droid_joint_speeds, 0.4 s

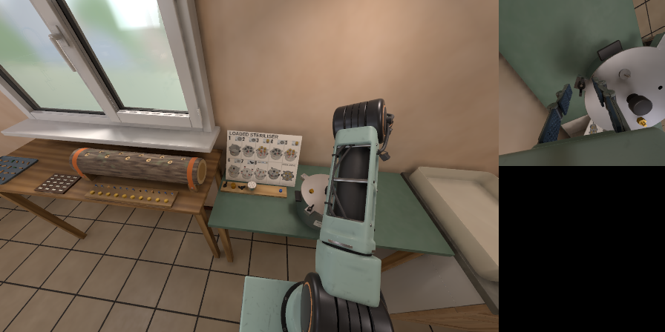R joints 8 58 -34 70 33 62 59, 585 -274 184, 0 0 -100, -97 23 0, 51. Torso joints 440. Base. Camera 0 144 798, 70 7 -71, 11 -99 0

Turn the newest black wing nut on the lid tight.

[0.25, -0.11, 0.48, -0.01, -0.45, -0.10, -2.02, 0.63, 0.000, 0.000, 0.000, 0.000]
